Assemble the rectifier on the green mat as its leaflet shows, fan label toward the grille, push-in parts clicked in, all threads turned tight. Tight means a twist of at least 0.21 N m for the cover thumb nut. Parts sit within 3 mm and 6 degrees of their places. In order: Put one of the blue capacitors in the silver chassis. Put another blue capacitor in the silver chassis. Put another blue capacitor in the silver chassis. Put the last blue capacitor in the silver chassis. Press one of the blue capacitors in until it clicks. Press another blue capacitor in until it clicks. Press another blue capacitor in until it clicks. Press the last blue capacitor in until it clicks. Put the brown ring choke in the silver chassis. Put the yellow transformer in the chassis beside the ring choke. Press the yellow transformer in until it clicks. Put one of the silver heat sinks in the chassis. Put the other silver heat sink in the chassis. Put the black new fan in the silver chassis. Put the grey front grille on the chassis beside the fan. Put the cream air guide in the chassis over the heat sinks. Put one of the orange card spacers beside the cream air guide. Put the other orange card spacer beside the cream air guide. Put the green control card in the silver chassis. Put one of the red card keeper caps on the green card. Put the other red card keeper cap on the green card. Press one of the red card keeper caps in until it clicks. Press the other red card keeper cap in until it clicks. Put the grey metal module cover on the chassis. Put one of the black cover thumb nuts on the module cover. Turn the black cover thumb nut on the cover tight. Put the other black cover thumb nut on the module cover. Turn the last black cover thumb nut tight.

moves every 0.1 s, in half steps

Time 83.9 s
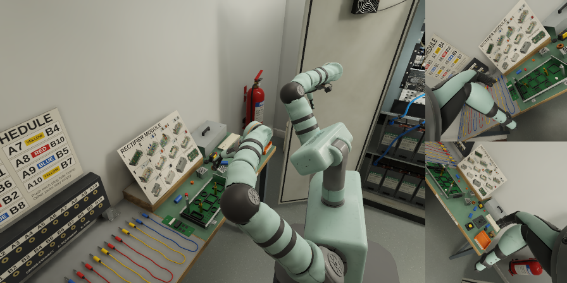C535 R600655545500600500406500535081t513490603i518589604m503590605e571613491 L507662441500600500594500466081t513510603i518411604m503410605e510619359

R501496498 L501498498
R503492497 L503492497e506492498
R505480494e500486500 L505478494e519470494
R507462494501500502500e502472499 L505460494501500502500e527450492
R507450494e504464499 L507448494e527442494
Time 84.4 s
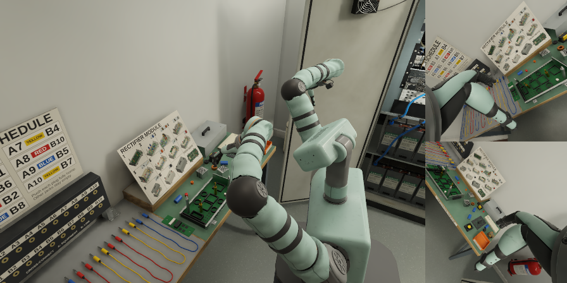C535 R601649545499600500406499535081t513490603i518589604m503590605e572610491 L508656440499600500594501465081t513510603i518411604m503410605e514612358

R505444496e503462497 L505442496e526444497
R501450498e501464498 L501450498e520452498
R498458499e498468499 L498462499e512458499
R496458499e498468499 L498462499e512458499
R497460497e498466499 L498462499e512458499
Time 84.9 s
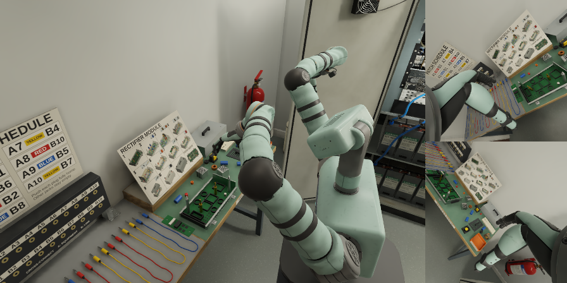C535 R601637545500600500406500534081t513490603i518589604m503590605e573599490 L508644440499600500594500466081t513510603i518411604m503410605e520598357

R501460496e499466498 L499460496e510458499
R501458498e498468501 L503460495e510458499
R501462498e496470501 L501464498e509460502
R499474498e493476504 L499476498e505466503
R498490499499500498500e491490505 L498492499e501482502
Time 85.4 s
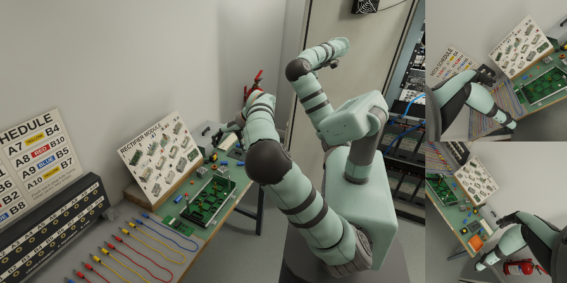C535 R601628545499600500406500535081t513490603i518589604m503590605e573590490 L508636440499600500594501465081t513510603i518411604m503410605e523587357

hold
L499498496499500498500
L501494496
hold
B501499499
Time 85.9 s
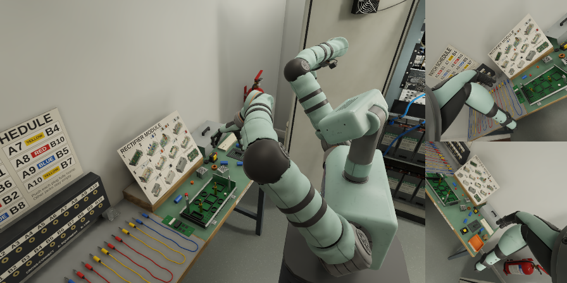C535 R600629545500600500406500535081t513490603i518589604m503590605e572590490 L507636441500600500594500465081t513510603i518411604m503410605e523587357

B506494495
B515485487
R498500507500500500500 L498500507500500500500 B525474478
R492504517 B533466471
B538461466
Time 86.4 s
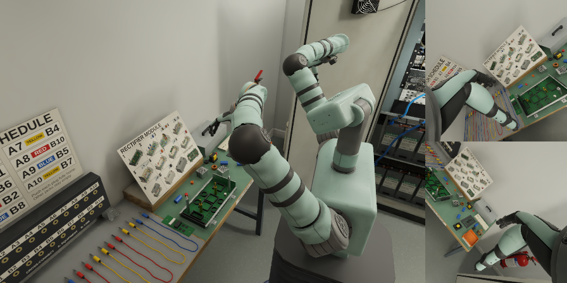C535 R605628559500600500409500542081t513490603i518589604m503590605e572590505 L504636462500600500591500458081t513510603i518411604m503410605e515587376

L496500514 B541458464
B540458465
B536462468
B530469473
B522477480
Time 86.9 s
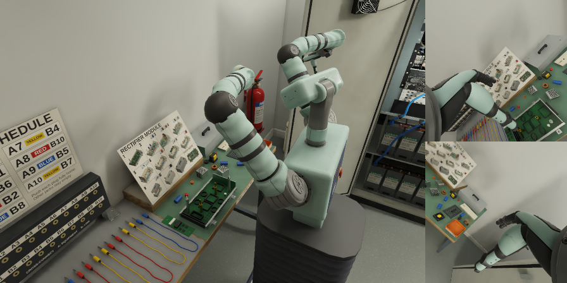C535 R613629586500600499415500552081t513490603i518589604m503590605e575590534 L502636502500600499585500448081t513510603i518411604m503410605e502586413

B513487489
hold
hold
hold
hold
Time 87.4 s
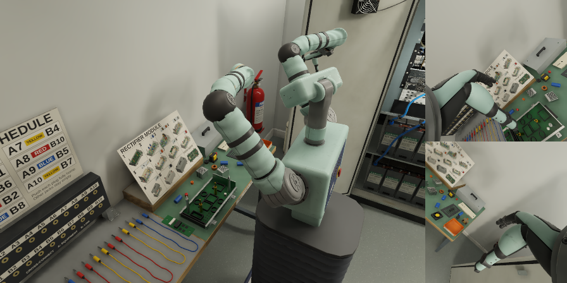C535 R614628585500600500415500553081t513490603i518589604m503590605e576589538 L502636502500600500585500447081t513510603i518411604m503410605e500586418

hold
hold
hold
hold
hold
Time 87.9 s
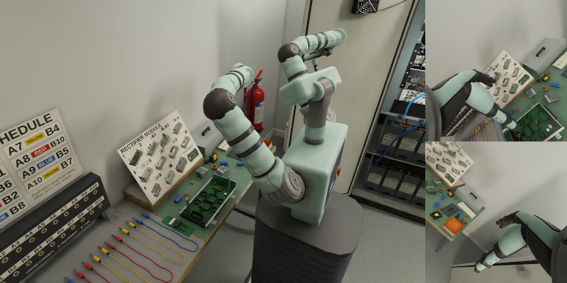C535 R614629587500600500415500553081t513490603i518589604m503590605e576590539 L502636504500600500585500447081t513510603i518411604m503410605e500587419

hold
hold
hold
Ri501500500m501500500
Ri502500500m502500500
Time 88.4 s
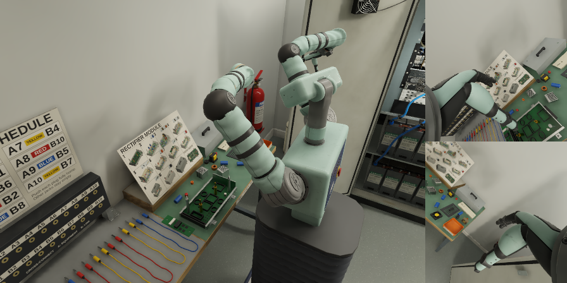C535 R614629587500600500415500553081t513490603i518589604m504590605e576590539 L502636504500600500585500447081t513510603i518411604m503410605e500587419

hold
hold
hold
hold
hold
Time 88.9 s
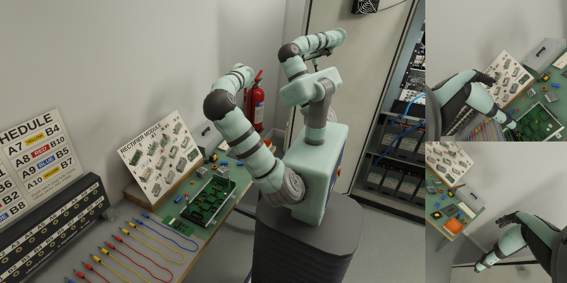C535 R614628587500600500415500553081t513490603i520589604m505590605e576590539 L502636504500600500585500447081t513510603i518411604m503410605e500587419

Rt500504501i500492501m500495500 L493494475
R498498499502498499500t500510501i500487501m500489500 L482492447500498500500
R488496501507490494500t500512501i500487500m500488500 L470500413
R475496507515478487500t500513500i500489500m500488500 L461510388500496500500
R467496514524464481500t500511500i500488500m500488500 L456518377
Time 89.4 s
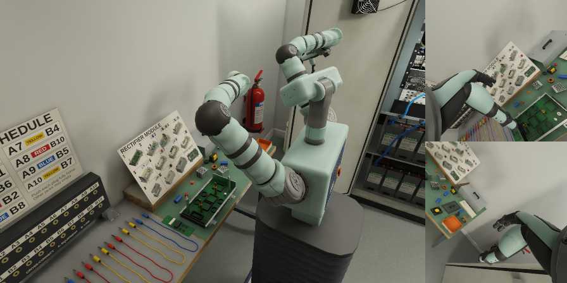C535 R611629589506599508409502542057t513504605i520572605m505575605e573591538 L495637484500600501586500449081t513510603i518411604m503410605e495587402

R466496520530452473500t500511500i500489500m500488500 L456520377498496501500
R467492522533444470500t500510500i500495500m500490500 L457520381498494499500
R467486522531442470500t500504500i500497500m500495500 L459520381498492499500
R464480519528442469500t500503500m500497500 L459520381498492501500
R460478514526442467500t500502500i500498500 L459520381498494501500
